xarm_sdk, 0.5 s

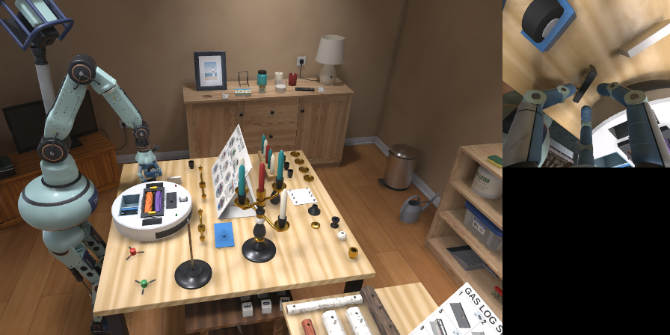R 361 28 70, 0 0 -100, 39 -92 0, 38, tips 0 -27 147, 23 14 147, -24 13 147. Base. Camera 557 -1543 1080, 17 83 -53, 98 -19 2
arm.set_servo_cartesian([360.7, 28.1, 70.3, -179.8, 0.2, 23.1])
arm.set_gripper_position(228)
arm.move_thumb(0.0, -26.9, 146.8)
arm.move_index(23.5, 13.6, 146.8)
arm.move_middle(-23.6, 13.5, 146.8)
base.move(0.0, 0.0, 0.0)

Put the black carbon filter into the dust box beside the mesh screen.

arm.set_servo_cartesian([359.9, 28.6, 46.5, -179.8, 0.7, 23.6])
arm.set_gripper_position(227)
arm.move_thumb(0.0, -26.6, 146.8)
arm.move_index(23.0, 13.8, 146.7)
arm.move_middle(-23.8, 13.8, 146.8)
base.move(0.1, 0.0, 0.0)
